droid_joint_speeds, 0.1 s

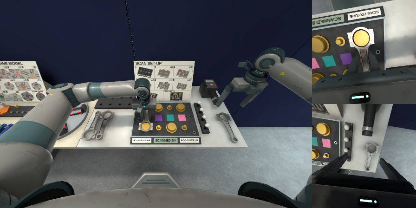R joints 62 67 -52 116 -94 105 -135, 505 -418 154, 0 0 -100, 0 -100 0, 128. L joints 72 26 -86 115 73 -94 88, 498 62 25, 0 0 -100, 0 100 0, 32. Torso joints 703. Base. Head 0 50. Camera 133 -2 603, 64 0 -77, 0 -100 0

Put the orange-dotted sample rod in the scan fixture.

[0.00, 0.00, 0.00, 0.00, 0.00, 0.00, 0.00, 0.00, -0.01, 0.00, -0.01, -0.01, -0.02, 0.00, -0.01, 0.64, 0.000, 0.000, 0.000, 0.00, 0.00, 0.00]
